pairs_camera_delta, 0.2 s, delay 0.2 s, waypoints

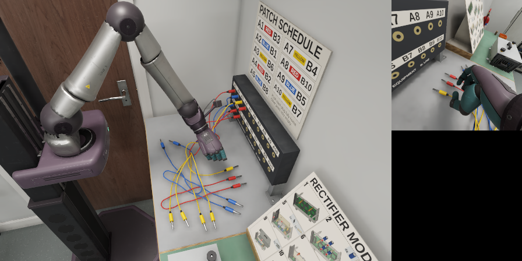R 102 95 958, 37 56 74, 36 64 -67, 8, tips 17 30 106, 18 64 108, 7 43 74, -10 40 66, -21 39 59. Base. Camera 836, -1 -73 -69

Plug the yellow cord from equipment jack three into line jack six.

position x=+16 y=+49 z=+38 rotation rx=-0.4 ry=+0.0 rz=-0.3 grip=+1 thumb thumb_x=-1 thumb_y=-1 thumb_z=-1 index index_x=+0 index_y=+1 index_z=-1 middle middle_x=+0 middle_y=+0 middle_z=+0 ring ring_x=+0 ring_y=+0 ring_z=+0 little little_x=+0 little_y=+0 little_z=+0 | base forward=+0 left=+0 turn_left=+0.0
